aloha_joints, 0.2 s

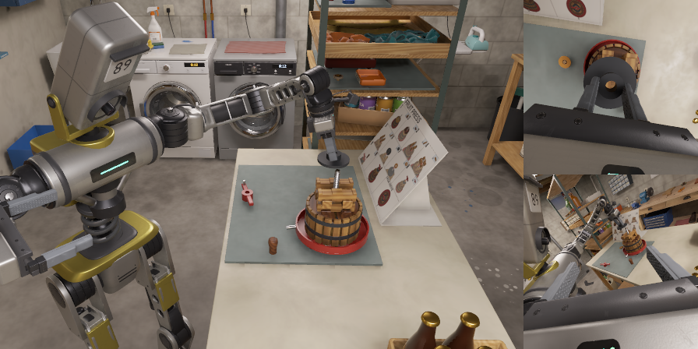R joints 32 45 21 118 -47 85 -8, 320 -213 413, 8 99 -7, 96 -10 -25, 110. L joints 85 79 -56 99 -100 107 47, 420 472 278, 25 15 -96, 53 -85 1, 37. Torso joints 480. Base. Camera 915 -430 836, -54 65 -53, 77 64 0
[1.476, 1.380, -0.973, 1.732, -1.748, 1.871, 0.824, 0.33, 0.560, 0.788, 0.365, 2.064, -0.827, 1.489, -0.146, 1.00, 0.480, 0.000, 0.000, 0.000]

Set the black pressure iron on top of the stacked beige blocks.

[1.462, 1.320, -0.976, 1.696, -1.781, 1.858, 0.829, 0.24, 0.558, 0.788, 0.368, 2.065, -0.825, 1.490, -0.146, 1.00, 0.480, 0.000, 0.000, 0.000]
